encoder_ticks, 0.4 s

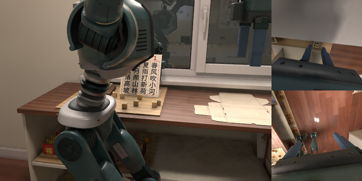R joints -26 134 39 109 -52 82 -140, 401 -262 391, 0 0 -100, 0 -100 0, 110. L joints 73 101 -121 52 -53 57 21, 118 769 76, 1 0 -100, 99 -14 1, 33. Torso joints 381. Base. Camera 243 -861 478, -15 95 -28, 99 16 0
1748,3571,2491,3283,1455,2980,461,110,2878,3198,672,2641,1444,2694,2282,33,381,0,0,2048

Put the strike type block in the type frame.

1748,3571,2491,3283,1455,2980,460,110,2887,3133,523,2587,1606,2636,2209,33,381,0,0,2048
